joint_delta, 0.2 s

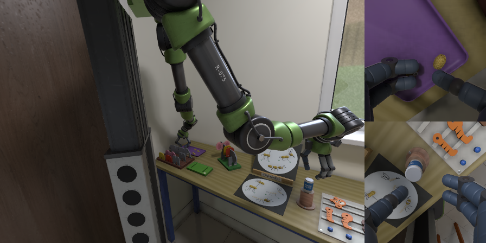R joints -10 21 71 -140 87 -83, 583 -57 962, 0 0 -100, 5 -100 0, 43, tips 0 -31 146, 12 30 147, -12 30 147. L joints 77 20 43 -44 -77 -63, 94 661 799, -7 0 -100, -100 4 7, 16, tips 0 16 129, 12 -16 130, -12 -17 132. Torso joints 809. Base. Camera 61 -604 1381, 3 96 -27, 99 -6 -9

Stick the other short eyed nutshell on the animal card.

R500500500500500500501t500500500i500500500m500500500 L505440613510627287501t500500500i500500500m500501499 B500500500
